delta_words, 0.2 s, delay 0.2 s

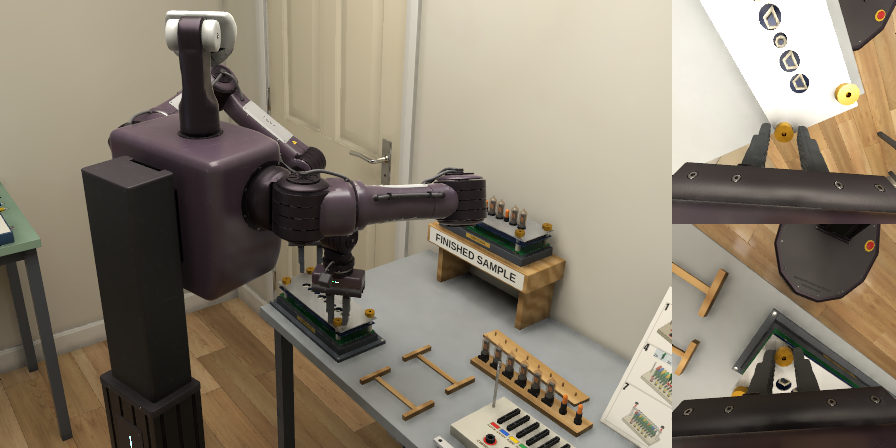R 12 853 1333, 0 100 0, -97 0 24, 22. L -58 855 1574, 0 100 0, -100 0 -7, 32. Base. Camera 1741, 0 42 91, 100 -1 0

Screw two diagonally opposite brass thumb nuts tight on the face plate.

R down 1 away 1 ccw 18 open 10 L up 1 ccw 18 B500500500
